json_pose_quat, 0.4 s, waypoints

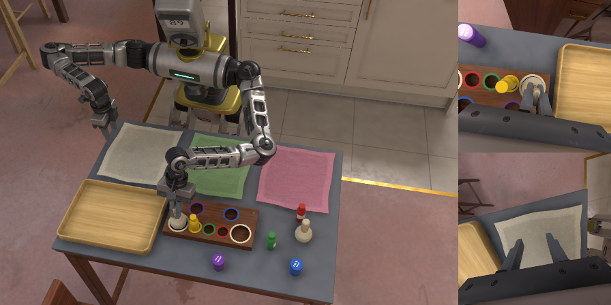R 331 -219 116, 0 0 -100, -99 -11 0, 46. L 566 140 91, 34 0 -94, 1 -100 0, 7. Base. Camera 1197 575 1300, -59 -23 -77, -32 95 -3
{"right": {"position": [0.331, -0.219, 0.116], "rotation": [0.001, -0.745, 0.667, 0.000], "gripper": 0.046}, "left": {"position": [0.566, 0.140, 0.091], "rotation": [0.001, -0.985, -0.004, -0.175], "gripper": 0.007}, "base": [0.000, 0.000, 0.000]}

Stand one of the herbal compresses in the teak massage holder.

{"right": {"position": [0.331, -0.219, 0.117]}, "left": {"position": [0.565, 0.139, 0.082], "rotation": [0.002, -0.985, -0.004, -0.175]}}
